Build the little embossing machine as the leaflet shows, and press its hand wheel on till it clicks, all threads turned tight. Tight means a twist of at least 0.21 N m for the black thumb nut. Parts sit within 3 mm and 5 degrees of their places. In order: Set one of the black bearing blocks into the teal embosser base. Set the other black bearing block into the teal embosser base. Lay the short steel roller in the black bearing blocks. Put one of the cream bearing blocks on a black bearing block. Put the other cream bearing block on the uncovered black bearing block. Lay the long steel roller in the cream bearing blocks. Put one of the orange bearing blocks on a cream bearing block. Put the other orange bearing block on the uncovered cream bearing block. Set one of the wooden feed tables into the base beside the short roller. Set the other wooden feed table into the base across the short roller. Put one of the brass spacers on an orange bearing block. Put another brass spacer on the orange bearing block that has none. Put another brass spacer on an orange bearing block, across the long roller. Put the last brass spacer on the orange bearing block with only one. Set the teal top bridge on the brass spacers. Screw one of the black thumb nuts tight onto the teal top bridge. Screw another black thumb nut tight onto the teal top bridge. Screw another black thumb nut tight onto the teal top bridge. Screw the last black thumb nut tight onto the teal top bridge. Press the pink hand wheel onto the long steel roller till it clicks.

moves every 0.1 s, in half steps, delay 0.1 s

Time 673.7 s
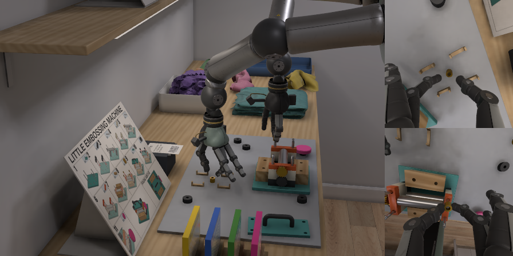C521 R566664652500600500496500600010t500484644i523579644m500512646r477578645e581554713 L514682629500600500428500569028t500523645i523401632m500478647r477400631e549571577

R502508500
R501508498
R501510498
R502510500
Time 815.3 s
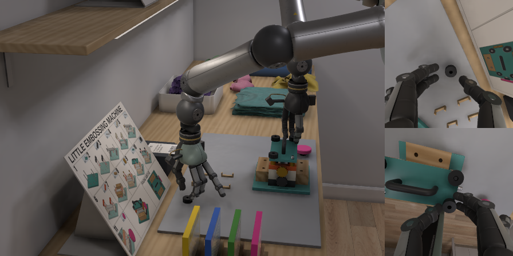C521 R580663648500600501483499599024t500479645i523517647m500521648r477602630e579542704 L497683598500600500428500570040t500529645i523472647m500472647r477397629e547571559

R502500500t500508496i500495497m500490496r500494505
Rt500509496i500494497m500489496r500492507
R500498500500508500500t500505498i500499499m500491497r500492506
R500496500500550500500t500501500i500503502m500494499r500493505
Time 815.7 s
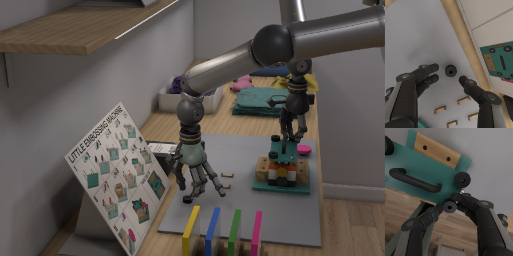C521 R580663648500600500473500596022t500481644i523512644m500521647r477597634e579542704 L497683598500600500428500570040t500529645i523472647m500472647r477397629e547571560

R500496498500594502500t500503499i500503501m500493498
R498498499500616502500t500505499i500501501r500499501e503522512
R498498500500618500500t500507498i500498500m500491498
R498498500500618500500t500508497i500497499m500490497
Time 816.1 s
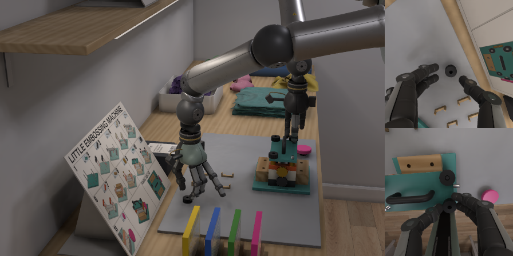C521 R580663648500600500531500595024t500480644i523514645m500521647r477587641e579545706 L497683598500600500428500570040t500529645i523472647m500472647r477397629e547572559

R499498502502620500500t500509497i500497499
R500498502502618501500m500489496e502522510
R501498504500616502500t500510497i500497499m500487496
R501498504500616500500
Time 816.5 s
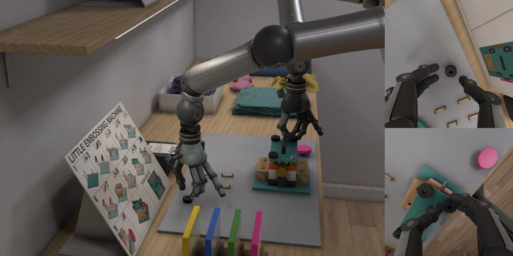C521 R579663648500600500594500535023t500481644i523511644m500521647r477589640e580551710 L497683598500600500428500570040t500529645i523472647m500472647r477397629e547572559

R503498503500618500500e504522509
R505498505502620500500i500498500m500486496
R505498503502620500500t500507498i500499500m500489497
R505498503500618502500t500503499i500501500m500496499e505520511
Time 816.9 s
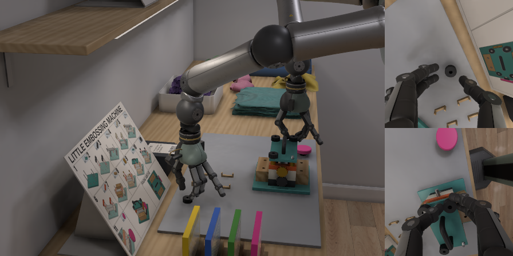C521 R579663648500600500591500459022t500481644i523509644m500521647r477589640e581555713 L497683598500600500428500570040t500529645i523472647m500472647r477397629e547572559

R507498503500602502500t500500499m500501500
R506498501500518500500t500499500i500502500
R504498499500432498500i500502500m500501500
R501498498500392500500t500499500i500502500m500501500e493478489
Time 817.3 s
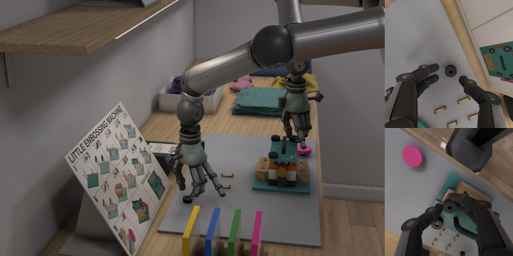C521 R579663649500600500545500411026t500479645i523510644m500523647r477589640e582558714 L497683598500600500428500570040t500529645i523472647m500472647r477397629e547572559

R501498498500382500500t500497500i500504501m500503500
R501498498500382500500t500495500i500509502r500504497
R501500498500382500500t500495500i500510502m500502499r500506495e495478487
R502498500500382500500t500497500i500509502m500500499r500507495
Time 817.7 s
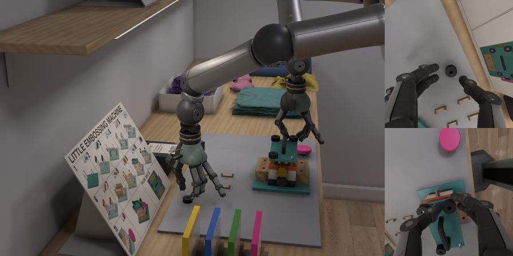C521 R579663648500600500597500475030t500477645i523514644m500525647r477590640e580554712 L497683598500600500428500570040t500529645i523472647m500472647r477397629e548571560

R503498497500384498500i500506501m500499499r500509493
R503496497498380499500i500504501m500499500r500508493e497472488
R504498499498382500500t500502500i500499500m500498500r500506495
R503498497498382500500t500503500i500496500m500495500
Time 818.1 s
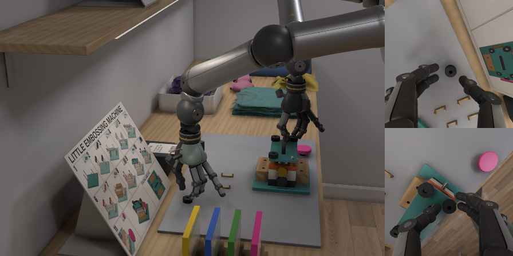C521 R579663648501600500580499560031t500476644i523523646m500525647r477599632e579548709 L497683598500600500428500570040t500529645i523472647m500472647r477397629e547571559

R506500499500382500500t500504500m500495500
R504500499500380500500t500504500i500496500m500495500e497476480
R502500501500398500500t500504500i500496500m500499500
R502498500500482500500t500501500i500499500m500498499
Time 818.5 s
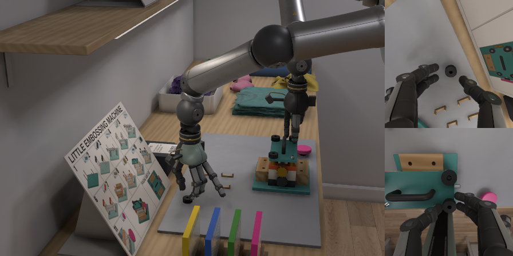C521 R580663648500600500503500600025t500479645i523519646m500522647r477602630e579543705 L497683598500600500428500570040t500529645i523472647m500472647r477397629e547572559

R502498500500568500500t500504499i500497499m500494498r500498501
R500500500500610500500t500508497i500495498m500490497r500495504
R500500500500618500500t500510496i500494497m500489496r500492507e502522518
R500500500500620502500t500510496i500494498m500488497r500493505
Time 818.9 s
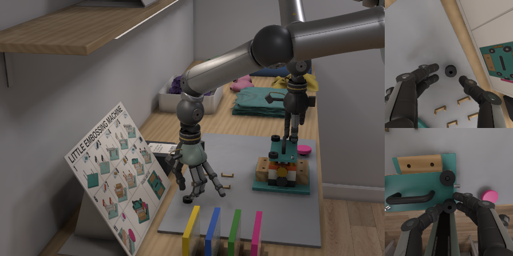C521 R579663648500600500530500595023t500480644i523515645m500521647r477599633e579546707 L497683598500600500428500570040t500529645i523472647m500472647r477397629e547572559

R500500502502618501500r500495503
R502498501500620500500t500509497r500496503
R502498501500620500500r500493504e505522513
R503500503500618502500r500493504
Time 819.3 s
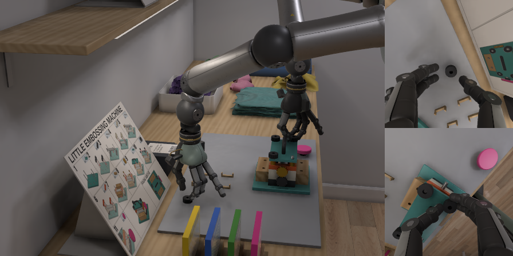C521 R579663648500600500593500536022t500481644i523510643m500521647r477591638e580551710 L497683598500600500428500570040t500529645i523472647m500472647r477397629e547571559

R502500501500620502500t500510497r500496502
R502500501500620500500r500496502e505522513 Le502504508
R503500503500618500500t500508497m500491497
R504498501502618500500t500502499m500497499r500499500
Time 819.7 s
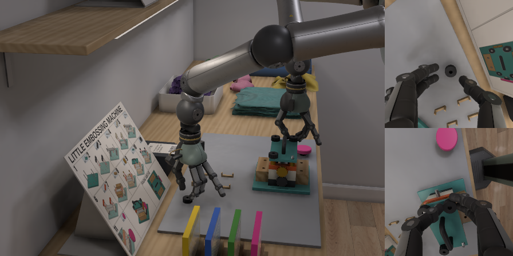C521 R579663649500600500586500450022t500481644i523510643m500521647r477585642e581555713 L497683598500600500428500570040t500529645i523472647m500472647r477397629e547572559

R504498501502602500500t500499500m500501500r500502499
R504498499500520502500i500501500r500502499e500500500
R502498500500432502500t500499500i500502500m500501500
R501498498500388500500t500499500m500501500
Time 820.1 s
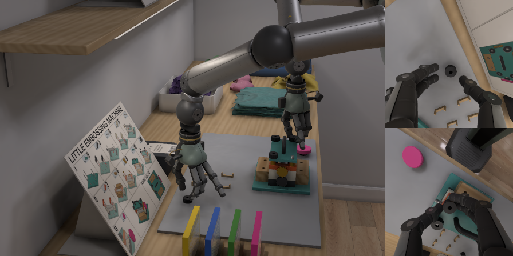C521 R579663649500600500544500410025t500480644i523510643m500522647r477585642e582559714 L497683598500600500428500570040t500529645i523472647m500472647r477397629e547572559

R501498498500380498500t500497500i500504501m500502500e495478489
R501498498500382500500t500496500m500503500
R501498498498380500500i500503500m500502500e496474491
R504498499500382498500i500507501m500500499r500508495
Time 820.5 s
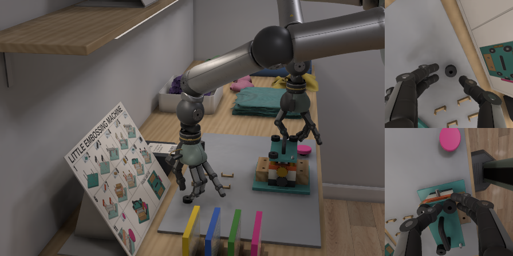C521 R579663649500600500594500465028t500478644i523512644m500524647r477585642e580554712 L497683598500600500428500570040t500529645i523472647m500472647r477397629e547572559

R504500499500382500500i500508502m500499500r500513492
R504500499500384500500t500499500i500508502m500499500r500513491
R502498500500384500500t500501500i500502502m500498500r500512491e497474488
R503498495498382499500t500503501i500497501m500495500
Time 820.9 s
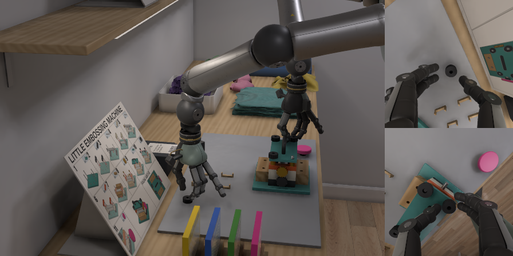C521 R579663649500600501580500560031t500476644i523520646m500525647r477595635e579549709 L497683598500600500428500570040t500529645i523472647m500472647r477397629e548571560

R503498497500380498500t500503501m500495500
R504498499500382500500t500504501i500495500m500495500e498476482
R504500501500390500500t500505500i500497500m500500499
R504500501500432500500t500503499i500498499m500496499
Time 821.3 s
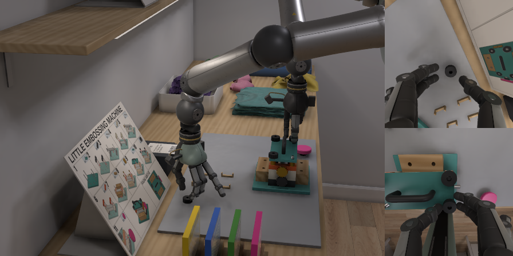C521 R580663648500600500503500600025t500479645i523518647m500522647r477602630e579544705 L497683598500600500428500570040t500529645i523472647m500472647r477397629e547572559

R502498501498476500500t500507497i500496498m500492497r500497503
Rt500510496i500493497m500488497r500494505
Rr500494505
R502498500500510500500t500511496i500495499m500488497r500494505
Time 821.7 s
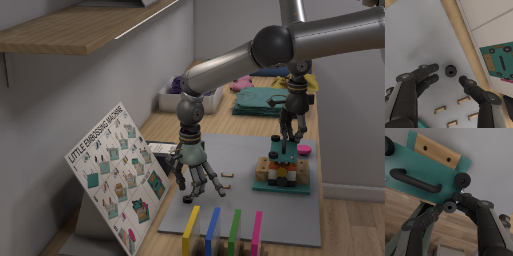C521 R580663648500600500472500596024t500480645i523514645m500522647r477601630e579542705 L497683598500600500428500570040t500529645i523472647m500472647r477397629e547572559

R500498500502550500500r500494505
R500498500500594500500i500498500r500494505e502518508
R500500500500616502500i500498500m500487496r500494504
R500500502500620502500
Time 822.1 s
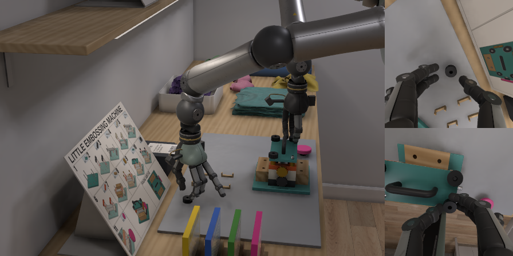C521 R580663648500600500508500600023t500481645i523509644m500521647r477593637e579544706 L497683598500600500428500570040t500529645i523472647m500472647r477397629e547572559

R500498502500620500500
R500498502500620500500e504522516
R500500502500618500500t500510497i500501500m500488497r500503498
R500498502500616502500t500509497
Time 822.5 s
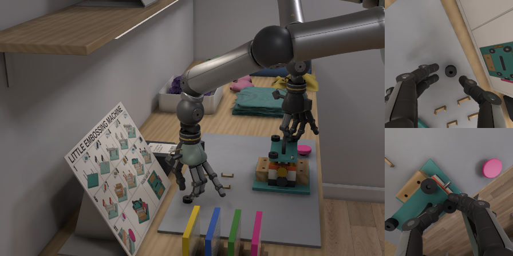C521 R579663648500600500583500555022t500481645i523507644m500521647r477585642e579549709 L497683598500600500428500570040t500529645i523472647m500472647r477397629e547572559

R503498503500620502500
R503498503500620500500t500508497i500501500e505520511 Le500506508
R503498503500618500500m500489496
R504498501502616500500t500506498m500492498r500502498
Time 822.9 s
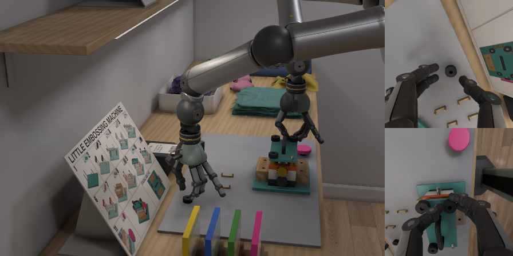C521 R579663648500600500595500469022t500481645i523508644m500521647r477585642e581554712 L497683598500600500428500570040t500529645i523472647m500472647r477397629e547572559

R504498501502620501500t500502499m500497499r500501500
R504498501500602502500t500499500m500501500e505516511
R504498501500520500500r500501499
R502498500500430500500i500501500m500501500
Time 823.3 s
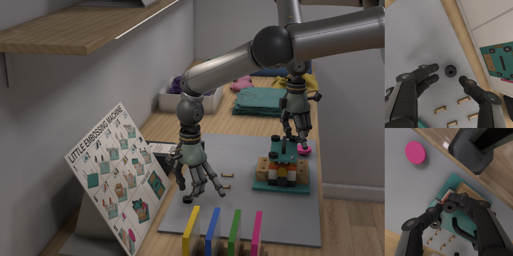C521 R579663649500600500541500409024t500480645i523509644m500522647r477585643e582559714 L497683598500600500428500570040t500529645i523472647m500472647r477397629e547572559

R501498498500390500500t500499500i500502500m500501500r500499501e496478491 Le502504508
R501498498500380500500t500497500i500505501m500502500r500500501
R501498498500380500500t500493500i500511502m500504500r500507496
R501498498498384499500i500512502m500502499r500512492e497478488
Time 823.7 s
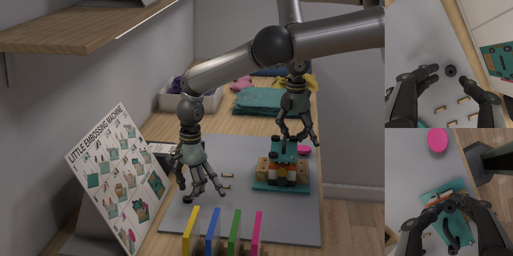C521 R579663649500600500589500455027t500478645i523510644m500524647r477586642e581555713 L497683598500600500428500570040t500529645i523472647m500472647r477397629e547572559

R504498499500382498500t500497500i500510502m500500499r500509493 Le498502511
R503498497500380500500i500506501r500512491
R503498497498384500500m500499500
R506500501500380500500t500502500i500499500m500498500r500507494
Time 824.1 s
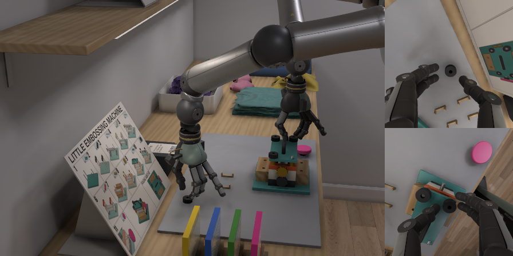C521 R579663648500600500592500540034t500474645i523522646m500525647r477595635e580550709 L497682598500600500428500570040t500529645i523472647m500472647r477397629e547571559

R503498495498382500500t500503500i500496500m500495500e497474486
R501500498500380498500t500504500m500495500r500502498
R504500499500380498500t500505500i500496500m500495500
R504500501500396500500t500504500i500496500m500500499
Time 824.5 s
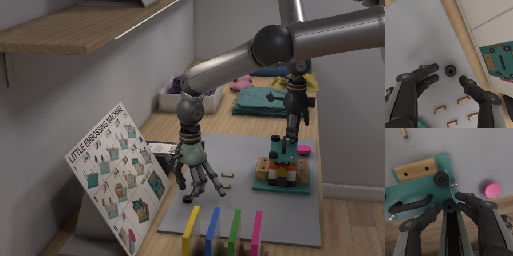C521 R579663648500600500526500597027t500477645i523520646m500522647r477602630e579545706 L497683598500600500428500570040t500529645i523472647m500472647r477397629e547572559

R502498501500478500500t500501500i500499500m500498499
R500498500500570502500t500505498i500497499m500494498r500497503e501512506
R500500500500612502500t500509497i500494498m500490498r500494505
R500500500500616500500t500510496i500493497m500490497
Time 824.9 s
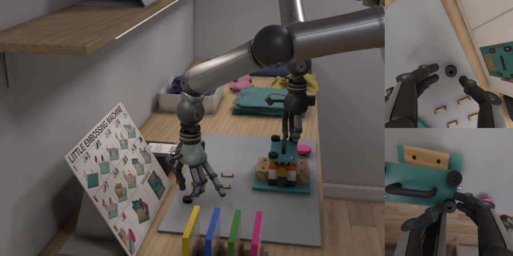C521 R580663648500600500510500600024t500479645i523517646m500522646r477602629e579544706 L497683598500600500428500570040t500529645i523472647m500472647r477397629e547572559

R500498500500618500500t500510496i500494498m500489497r500494505
R500498502500618502500m500488497r500494505e503520514
R502498501500618502500r500493505
R502498501500618500500r500493505
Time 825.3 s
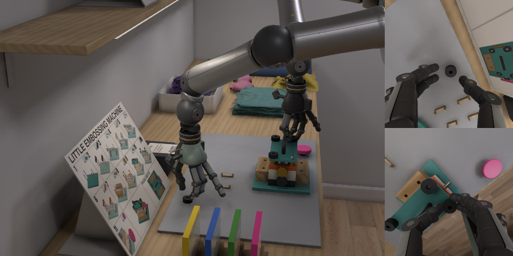C521 R579663648500600500583500555022t500481644i523510644m500521647r477596635e579550709 L497683598500600500428500570040t500529645i523472647m500472647r477397629e547572559

R503498503500618500500t500510497i500499500
R502498501500618502500r500495503e505520511 Le500506508
R502498501500620502500
R504498501500618500500t500508497m500491497r500498501
